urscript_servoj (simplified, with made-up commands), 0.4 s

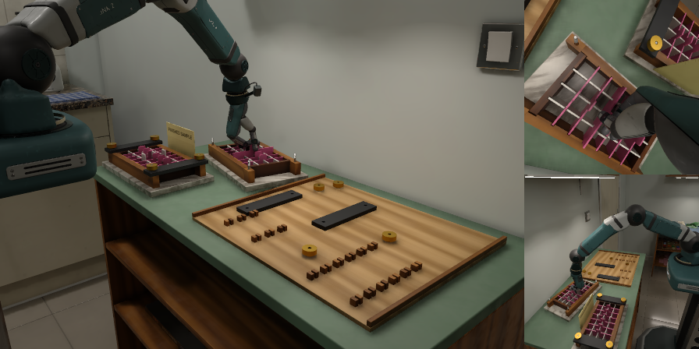R joints -20 59 72 40 -142, 688 197 899, 69 -14 -71, -66 28 -70, 0, tips 36 58 115, 20 41 118, 5 40 110. Torso joints 703. Base. Camera -95 -826 1254, 58 74 -33, 78 -62 -1
servoj([-0.3536, 1.0267, 1.2534, 0.6997, -2.4782])
rq_move(255)
set_thumb([0.036, 0.058, 0.115])
set_index([0.020, 0.041, 0.118])
set_middle([0.005, 0.040, 0.110])
set_torso([0.703])
set_base([0.000, 0.000, 0.0000])

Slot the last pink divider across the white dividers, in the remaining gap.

set_thumb([0.046, 0.035, 0.123])
set_base([0.000, 0.000, -0.0001])
